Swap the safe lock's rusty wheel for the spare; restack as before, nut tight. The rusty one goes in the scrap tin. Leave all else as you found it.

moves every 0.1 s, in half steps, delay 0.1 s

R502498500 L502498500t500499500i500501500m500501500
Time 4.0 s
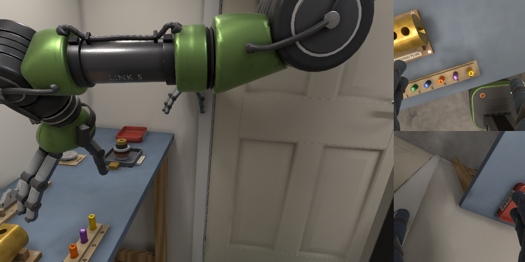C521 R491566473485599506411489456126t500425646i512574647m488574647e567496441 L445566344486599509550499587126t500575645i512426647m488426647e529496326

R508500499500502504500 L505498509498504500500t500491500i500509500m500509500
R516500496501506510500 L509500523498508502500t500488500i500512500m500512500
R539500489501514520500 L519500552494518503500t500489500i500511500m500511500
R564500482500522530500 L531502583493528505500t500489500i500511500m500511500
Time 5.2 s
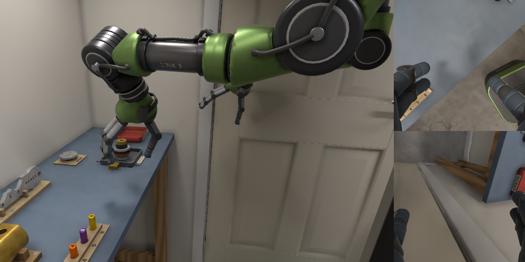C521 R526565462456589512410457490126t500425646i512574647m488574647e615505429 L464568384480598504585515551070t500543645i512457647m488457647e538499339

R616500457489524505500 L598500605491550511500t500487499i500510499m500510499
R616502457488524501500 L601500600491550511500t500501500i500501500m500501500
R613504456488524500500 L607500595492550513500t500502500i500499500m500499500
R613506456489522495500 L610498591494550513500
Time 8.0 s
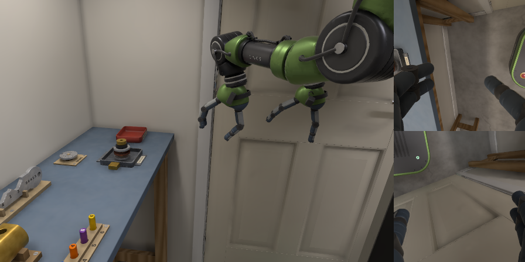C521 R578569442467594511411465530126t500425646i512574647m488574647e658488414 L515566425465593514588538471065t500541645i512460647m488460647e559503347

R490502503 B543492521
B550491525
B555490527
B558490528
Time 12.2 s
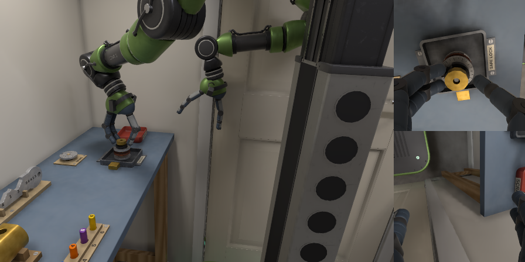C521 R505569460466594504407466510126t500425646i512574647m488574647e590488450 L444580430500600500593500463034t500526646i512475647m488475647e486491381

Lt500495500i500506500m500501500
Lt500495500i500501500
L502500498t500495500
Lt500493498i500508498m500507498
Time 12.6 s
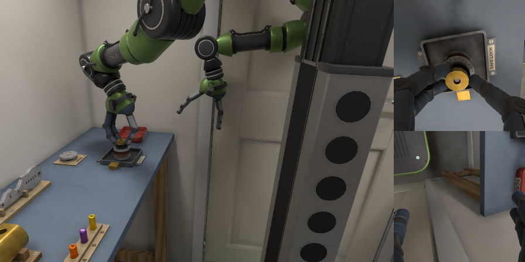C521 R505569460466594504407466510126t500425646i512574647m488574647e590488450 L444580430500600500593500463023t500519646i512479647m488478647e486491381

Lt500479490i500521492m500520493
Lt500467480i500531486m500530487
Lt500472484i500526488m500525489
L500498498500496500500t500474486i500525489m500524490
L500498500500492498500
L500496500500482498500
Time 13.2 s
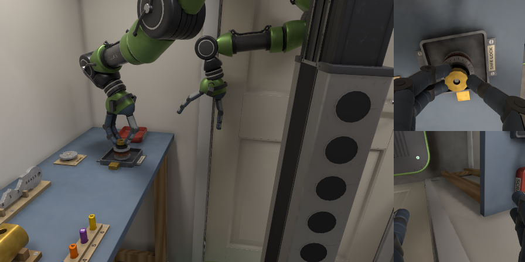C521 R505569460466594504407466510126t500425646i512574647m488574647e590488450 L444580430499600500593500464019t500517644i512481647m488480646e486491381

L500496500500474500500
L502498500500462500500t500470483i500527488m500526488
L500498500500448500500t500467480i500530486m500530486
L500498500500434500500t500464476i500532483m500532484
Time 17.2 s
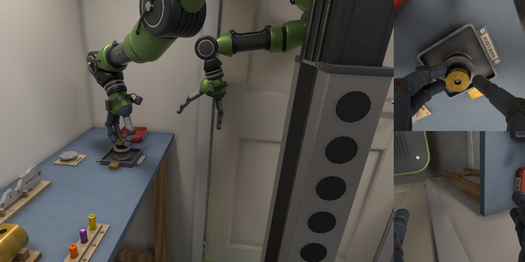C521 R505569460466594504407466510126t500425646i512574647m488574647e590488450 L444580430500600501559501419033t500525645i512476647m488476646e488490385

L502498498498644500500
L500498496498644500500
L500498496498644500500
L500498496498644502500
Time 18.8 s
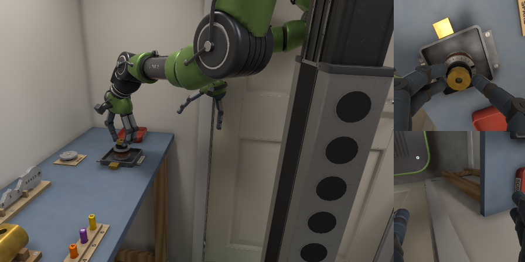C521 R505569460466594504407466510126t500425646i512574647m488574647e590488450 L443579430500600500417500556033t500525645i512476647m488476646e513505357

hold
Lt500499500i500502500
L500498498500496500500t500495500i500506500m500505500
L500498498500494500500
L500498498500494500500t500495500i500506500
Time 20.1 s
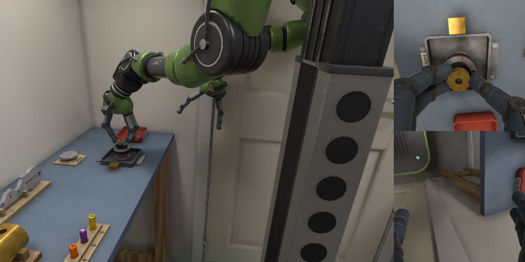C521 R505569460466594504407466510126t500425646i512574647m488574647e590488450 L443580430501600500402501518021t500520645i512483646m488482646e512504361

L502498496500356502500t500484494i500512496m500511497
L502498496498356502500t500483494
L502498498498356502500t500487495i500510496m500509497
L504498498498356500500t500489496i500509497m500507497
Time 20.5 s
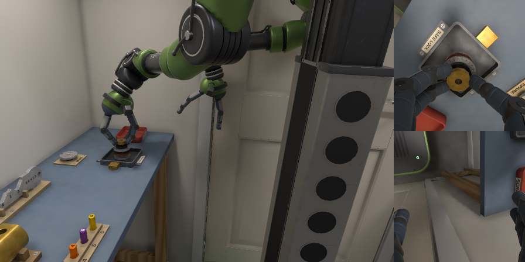C521 R505569460466594504407466510126t500425646i512574647m488574647e590488450 L443580430501600501419501441021t500520645i512483646m488482646e505501372

L504498498498356500500t500487496i500510497m500508497
L504498498498356500500t500485495i500511497m500509497
L504496498498356498500t500483494i500512496m500511497
L504496498498356498500
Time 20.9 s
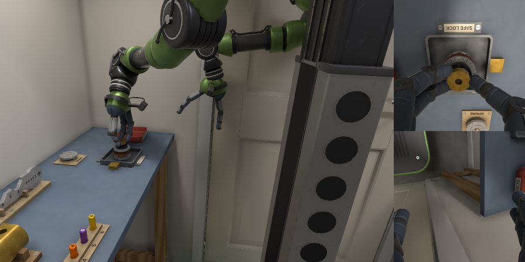C521 R505569460466594504407466510126t500425646i512574647m488574647e590488450 L444580430500600501489501401021t500520645i512483646m488482646e495494382

L504498498500356498500m500511496
L504498498500356498500t500486495i500511496m500510496
L504498500500356498500t500489496i500509497m500508497
L504498500500356498500t500488496
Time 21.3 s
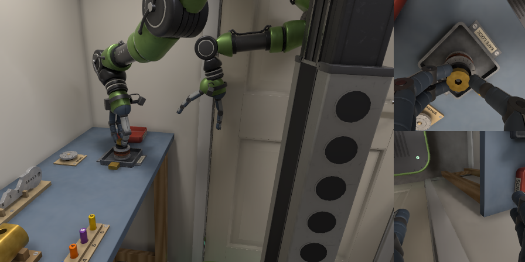C521 R505569460466594504407466510126t500425646i512574647m488574647e590488450 L444580430499600501566501425021t500520645i512483646m488482646e487490384

L504498500500356498500
L502498500500356498500t500489496
L502498500500356498500t500488496i500510497m500509497
L502498500500356498500t500487495i500511496m500510496
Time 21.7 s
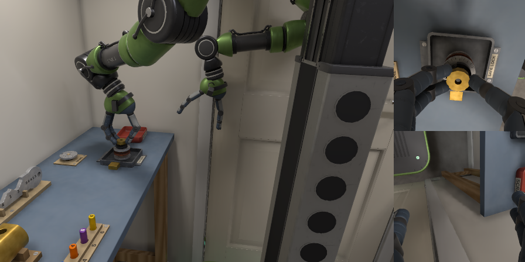C521 R505569460466594504407466510126t500425646i512574647m488574647e590488450 L444580430499600500600501498021t500520645i512482646m488481646e488493377

L502498500502356498500t500486495
L502498500502356500500t500485494i500512495m500511496
L502498500502356500500t500484494i500513495m500512496
L500498500502356500500
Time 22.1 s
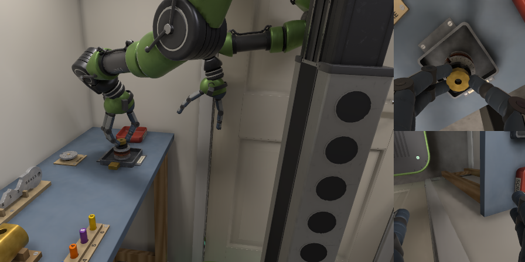C521 R505569460466594504407466510126t500425646i512574647m488574647e590488450 L444580430499600499569501573021t500519645i512483646m488481646e497500367

L500498500502356500500
L500498500502362500500
L500498498502372502500
L500496500502394502500
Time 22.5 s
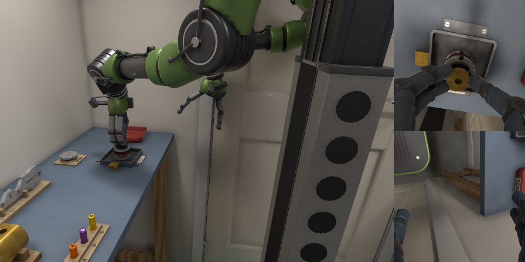C521 R505569460466594504407466510126t500425646i512574647m488574647e590488450 L443579430501600499493501600021t500519645i512483646m488482646e508504359

L500496500502432502500
hold
hold
L502498500500498502500
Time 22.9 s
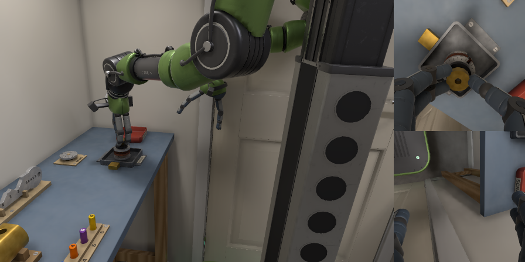C521 R505569460466594504407466510126t500425646i512574647m488574647e590488450 L443579430501600500448500586021t500519645i512482646m488482646e512505356

hold
hold
L502498500500506500500t500487495i500511496m500510496
L502498500500516500500t500494499i500505499m500504499
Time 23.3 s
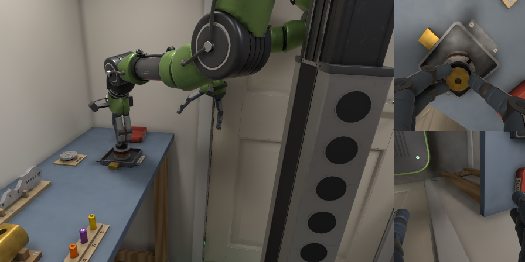C521 R505569460466594504407466510126t500425646i512574647m488574647e590488450 L443579430500600500448500585021t500519645i512482646m488482646e513505356

L502498498500548500500t500501500i500499500m500499500
L502498500500580500500t500502500i500498500m500498500
L504498500500610500500t500503500i500497500m500497500
L502498500500628500500t500503500i500497500m500496500
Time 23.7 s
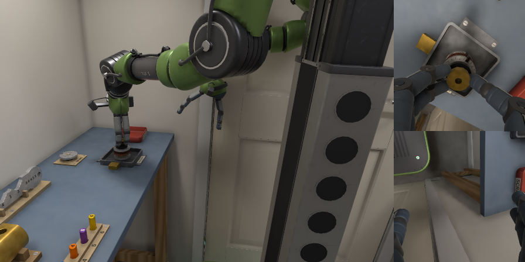C521 R505569460466594504407466510126t500425646i512574647m488574647e590488450 L444579430500600499475501597025t500522645i512480647m488480646e510504358

L502498500502640500500m500497500
L502498500502644498500i500497500
L502498500502644498500t500501500m500499500
L502498500502644498500t500501500m500499500
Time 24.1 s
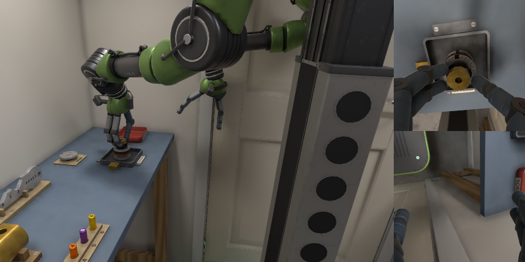C521 R505569460466594504407466510126t500425646i512574647m488574647e590488450 L444579430499600499542501591030t500524645i512477647m488477646e502502363

L502498500500644498500
L504498498500644498500m500499501
L504496498498644498500
L504496496498644498500
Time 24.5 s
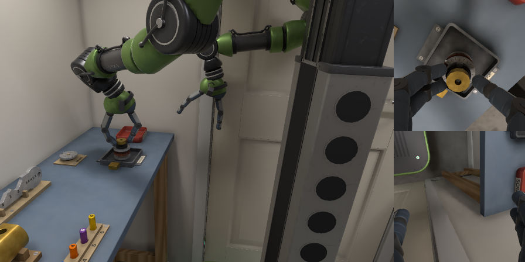C521 R505569460466594504407466510126t500425646i512574647m488574647e590488450 L444580430499600500595501530032t500525645i512476647m488476646e491496373

L504496496498644498500t500501500
L502498496498644498500
L502498496498644500500
L502498496500644500500
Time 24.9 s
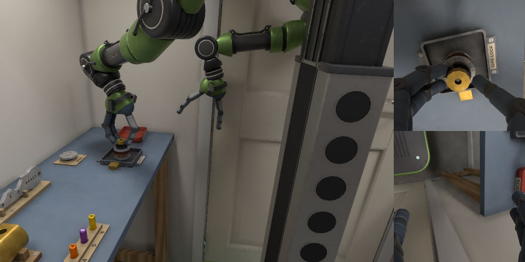C521 R505569460466594504407466510126t500425646i512574647m488574647e590488450 L444579430499600501586501450033t500526645i512476647m488475647e486490383

L502496496500644500500
L502498496498644500500
L500498496498644502500
L500498496498644502500
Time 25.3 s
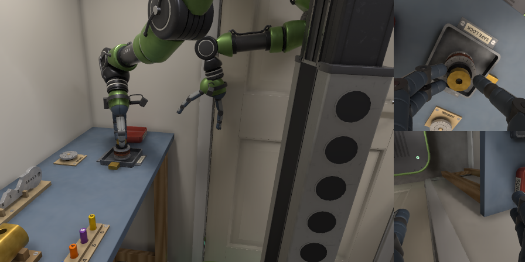C521 R505569460466594504407466510126t500425646i512574647m488574647e590488450 L444579430500600501521501402034t500526645i512476647m488475647e491492384

L500498496498644502500
L500498496498644502500
L500498496498644502500
L500498498500644502500
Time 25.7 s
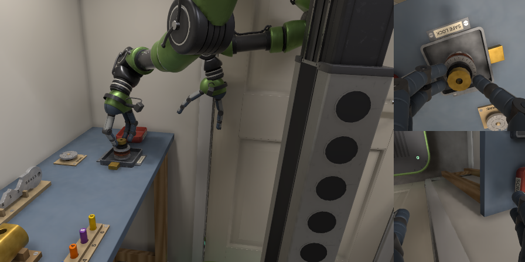C521 R505569460466594504407466510126t500425646i512574647m488574647e590488450 L443579430501600501442501419034t500526645i512476647m488475647e501498377

L500498498500644502500
L500498498500642502500
L500498500502638502500
L500498500502630500500
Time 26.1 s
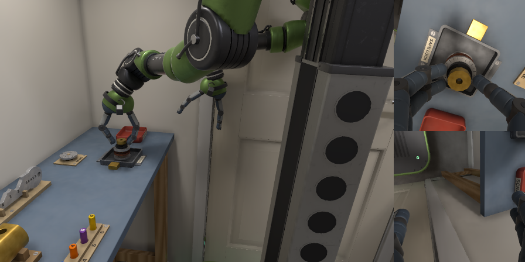C521 R505569460466594504407466510126t500425646i512574647m488574647e590488450 L444579430501600499401501488034t500526645i512476647m488475647e510503365

L498498500502612502500
L496498500502574502500
L496498500502538502500
hold
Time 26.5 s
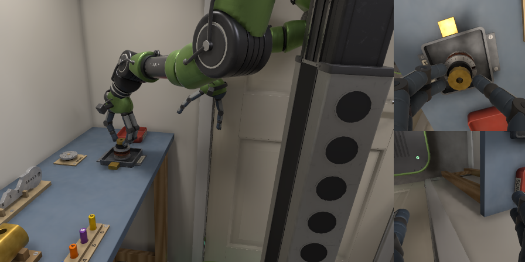C521 R505569460466594504407466510126t500425646i512574647m488574647e590488450 L443579430500600499416501554034t500526645i512476647m488475647e513505357

hold
hold
L502500498502498500500t500499501i500502500m500503500
L502500498502496500500t500496501i500506500m500506500
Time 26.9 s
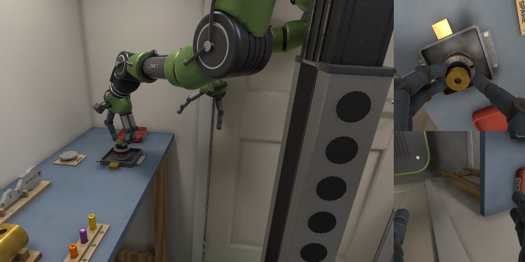C521 R505569460466594504407466510126t500425646i512574647m488574647e590488450 L443579430500600499417501556034t500526645i512476647m488476647e513505357

L502500498500494500500t500495500
L500500500500492500500t500494500i500506500m500506500
L500500500500490500500t500494500i500505500m500505500
L500500500500482500500t500494498i500505498m500505498
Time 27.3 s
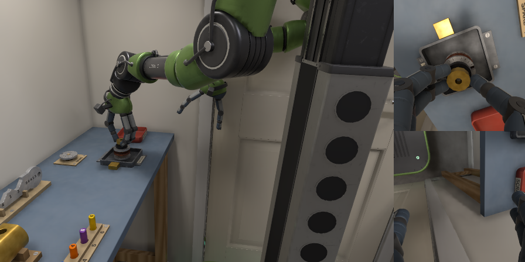C521 R505569460466594504407466510126t500425646i512574647m488574647e590488450 L443579430500600500415500553024t500521646i512481647m488480647e513505357

L502500498500450500500t500488495i500509496m500510496
L502500498500416500500t500483492i500513494m500515494
L502498498500386500500m500513495
L502498498500368502500t500483493i500512496m500513495
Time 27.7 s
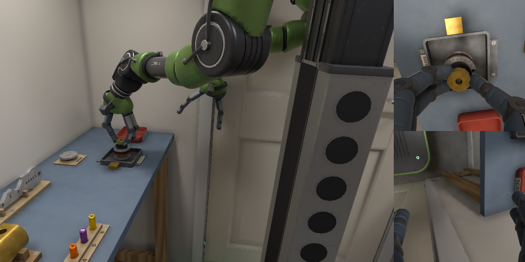C521 R505569460466594504407466510126t500425646i512574647m488574647e590488450 L443579430501600500401501516021t500520645i512483646m488483646e512504361

L502498496498358502500
L502496496498356502500
L502496496498354502500
L502496496498356502500
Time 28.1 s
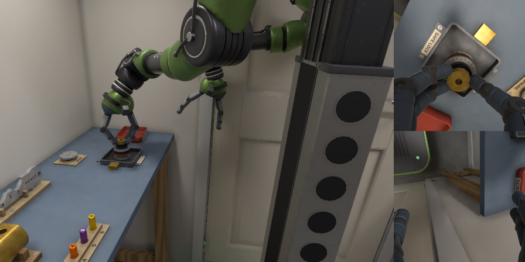C521 R505569460466594504407466510126t500425646i512574647m488574647e590488450 L443579430501600501415501448021t500520645i512483646m488482646e507502369

L504496498498356500500
L504496498498356500500
L504496498498356498500
L504496498498356498500
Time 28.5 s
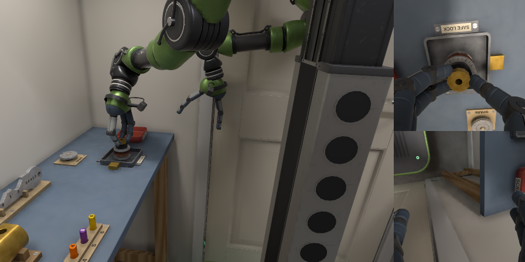C521 R505569460466594504407466510126t500425646i512574647m488574647e590488450 L444579430500600501481501402021t500520645i512483646m488482646e498496380

L504496498498356498500
L504496498498356498500
L504496498498356498500
L504496500500356500500
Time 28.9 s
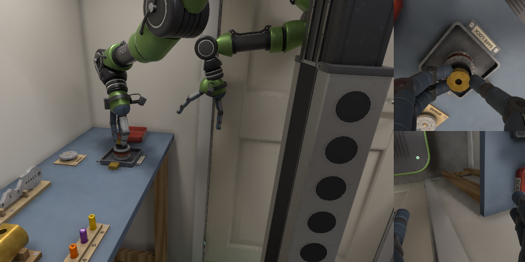C521 R505569460466594504407466510126t500425646i512574647m488574647e590488450 L444579430499600501560501420021t500520645i512483646m488482646e488490385

L504498500500356500500
L504498500500356498500
L504498500502356498500
L502496502502356498500
